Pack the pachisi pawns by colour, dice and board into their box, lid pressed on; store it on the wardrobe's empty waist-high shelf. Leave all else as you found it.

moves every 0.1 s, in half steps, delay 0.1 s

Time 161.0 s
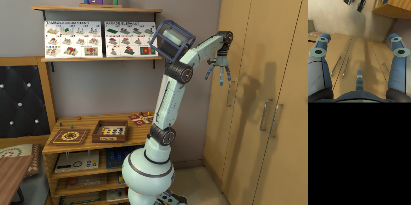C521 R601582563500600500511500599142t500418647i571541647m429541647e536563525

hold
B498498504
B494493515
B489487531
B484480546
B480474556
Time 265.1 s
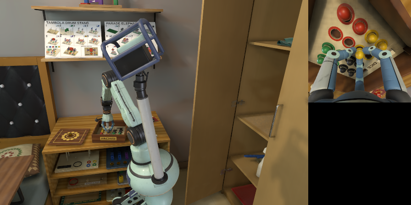C521 R413704622500600500484500599017t500483646i515508645m486508646e437582564

R500510500t500502499i498499499m502499499
Rt500499500i501500500m499500500
R500502500t500497500i503501500m497502500
Rt500495500i504502500m496502500
hold
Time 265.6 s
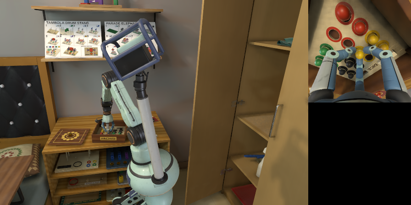C521 R412705622500600500484500599021t500481646i517509646m485509646e437583565

Rm497502500
R500498500t500497500
R500476500m498501500
R502452501m498501500
R505432503t500499501
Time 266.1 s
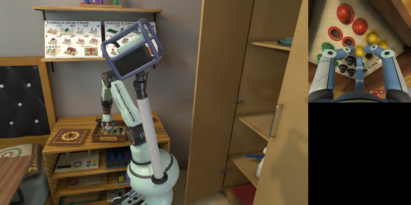C521 R412702622500600500484500599029t500477646i519511646m481511646e437582564

R513424513i501501501m498501501
R536438533
R560462554
R573482567
R577494572500500500500
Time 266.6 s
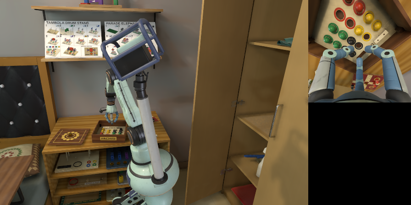C521 R422687631500600500484500599032t500476647i520511647m479512647e444577561

R578500571
R578502571
R578504571
R579506573
R578508571
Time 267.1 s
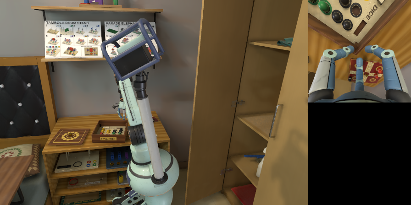C521 R443687650500600500484500599032t500476647i520512647m479512647e452581574

R580512572
R578514571
R576516570
R578518571501498498500
R576520570
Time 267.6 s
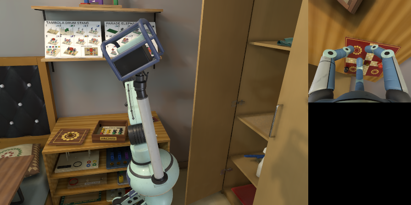C521 R465691669500600499483501599032t500476647i520512647m479512647e462591589

R573524567
R564526559
R544532539
R520534518
R504524505
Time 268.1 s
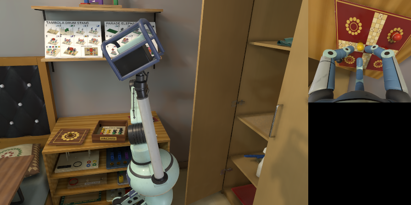C521 R481698683500600499483501599032t500476647i520512647m479512647e472605602

hold
hold
hold
R497510501
R497522501
